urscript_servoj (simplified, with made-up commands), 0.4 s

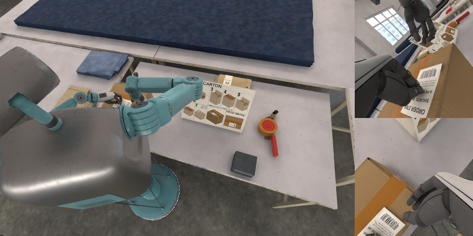R joints 56 47 -76 129 57 -84 -162, 365 -125 1031, 41 62 -66, -32 -59 -75, 13, tips 15 33 125, 21 61 125, 4 61 126. L joints 43 29 -66 89 88 -36 -48, 428 -14 977, 8 -37 -93, -18 91 -38, 0, tips 12 -49 120, 20 -45 123, 4 -51 125. Torso joints 459. Base. Camera -276 -348 1850, 50 0 -87, -19 -98 -11
right: servoj([0.9693, 0.8271, -1.3251, 2.2448, 0.9886, -1.4697, -2.8221])
right: rq_move(219)
right: set_thumb([0.015, 0.033, 0.125])
right: set_index([0.021, 0.061, 0.125])
right: set_middle([0.004, 0.061, 0.126])
left: servoj([0.7587, 0.5054, -1.1595, 1.5567, 1.5429, -0.6197, -0.8376])
left: rq_move(255)
left: set_thumb([0.012, -0.049, 0.120])
left: set_index([0.020, -0.045, 0.123])
left: set_middle([0.004, -0.051, 0.125])
set_torso([0.459])
set_base([0.000, 0.000, 0.0000])

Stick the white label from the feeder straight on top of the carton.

right: servoj([0.9773, 0.8580, -1.3137, 2.2737, 1.0120, -1.4750, -2.8265])
right: rq_move(220)
right: set_thumb([0.015, 0.033, 0.124])
right: set_index([0.022, 0.061, 0.126])
right: set_middle([0.004, 0.062, 0.126])
left: servoj([0.7820, 0.4884, -1.1898, 1.6264, 1.4192, -0.6141, -0.6710])
left: set_thumb([0.012, -0.042, 0.121])
left: set_index([0.023, -0.050, 0.126])
left: set_middle([0.003, -0.050, 0.125])
